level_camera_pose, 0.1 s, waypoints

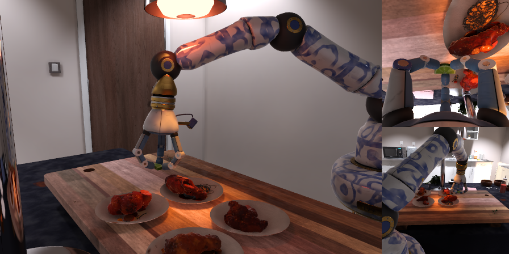R -81 230 701, -8 99 -8, 3 -8 -100, 23, tips 0 -20 132, 16 10 132, -17 10 132. Camera 377, 0 18 98, 100 0 0
R480558425492599492503492400023t500500500i500500500m500500500

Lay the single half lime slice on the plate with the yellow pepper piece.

R475558418491599491520493402021t500501500i498500499m501499499
